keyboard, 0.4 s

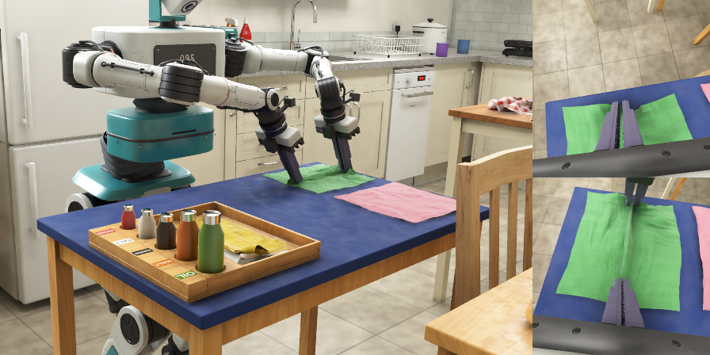R 98 463 1721, 37 86 34, 67 1 -74, 2. L 252 463 1856, 29 93 25, 67 0 -75, 6. Base. Camera 480, 1 26 97, 100 -3 0

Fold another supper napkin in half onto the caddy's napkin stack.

R> r3 w1 x2 L> r3
